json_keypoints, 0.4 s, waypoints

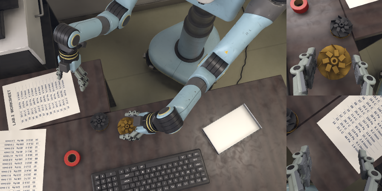R 687 -262 85, 40 8 -91, 20 -98 0, 88. L 717 18 85, 30 -57 -77, -89 -46 0, 70. Camera 822 161 1038, -24 -16 -96, -53 85 0
{"right": {"points": [638.8, -271.5, 194.9, 675.9, -208.7, 85.4, 697.3, -314.6, 85.2]}, "left": {"points": [681.9, 85.7, 176.9, 677.3, -2.9, 84.4, 757.4, 38.4, 84.8]}}

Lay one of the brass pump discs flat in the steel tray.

{"right": {"points": [645.7, -248.6, 192.3, 682.9, -186.0, 82.7, 704.2, -291.8, 82.7]}, "left": {"points": [658.4, 185.2, 181.2, 645.9, 98.1, 89.1, 725.7, 128.6, 89.0]}}
